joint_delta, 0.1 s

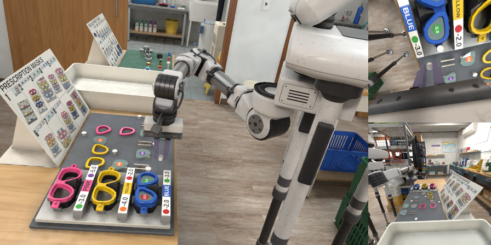R joints 37 102 -75 134 -71 92 -13, 522 174 97, 0 -1 -100, 93 37 0, 17. Torso joints 593. Base. Camera 252 901 619, 25 -85 -46, -94 -33 11

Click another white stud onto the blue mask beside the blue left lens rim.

R385524477450501480562492 B500500500
